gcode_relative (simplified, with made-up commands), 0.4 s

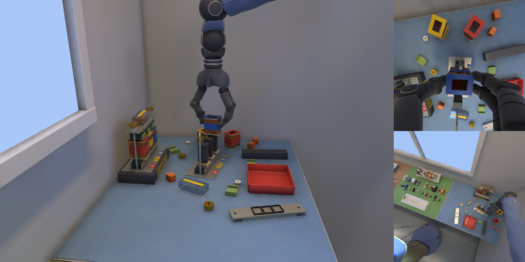R 728 -690 1000, 0 0 -100, -99 14 0, 48, tips 0 -36 176, 15 35 178, -15 35 178. Base. Camera 562 316 1322, 20 -92 -34, -98 -21 -1

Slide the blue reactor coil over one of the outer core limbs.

G91 G1 X0.5 Y0.4 Z-4.7 A0.0 B0.0 C0.0 S33.1
